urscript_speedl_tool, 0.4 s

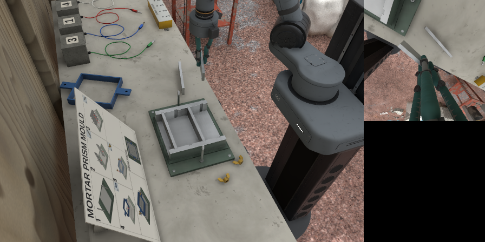R 83 767 956, 0 100 0, -100 0 -5, 18. Base. Camera 894, 1 77 64, 100 -1 0

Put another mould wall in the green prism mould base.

speedl(in_tool([0.239, -0.008, -0.051, 0.00, 0.00, -0.24]), a=5)
rq_move(238)
set_base([0.000, 0.000, 0.000])
